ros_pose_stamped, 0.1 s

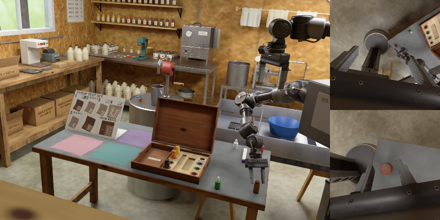R 270 -237 69, 17 55 -82, 95 -30 0, 48. L 452 -70 654, 0 0 -100, 0 -100 0, 110. Base. Camera 1311 874 924, -38 -87 -32, -92 38 6
right_pose: {position: {x: 0.2697, y: -0.2369, z: 0.0689}, orientation: {x: -0.768, y: -0.565, z: -0.242, w: 0.177}}
right_gripper: {position: 0.0483}
left_pose: {position: {x: 0.4519, y: -0.0696, z: 0.6535}, orientation: {x: -1.000, y: 0.001, z: 0.001, w: 0.002}}
left_gripper: {position: 0.1100}
base: {forward: 0.0000, left: 0.0000, turn_left: 0.000}

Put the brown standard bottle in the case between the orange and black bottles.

right_pose: {position: {x: 0.2697, y: -0.2371, z: 0.0537}, orientation: {x: -0.769, y: -0.565, z: -0.243, w: 0.177}}
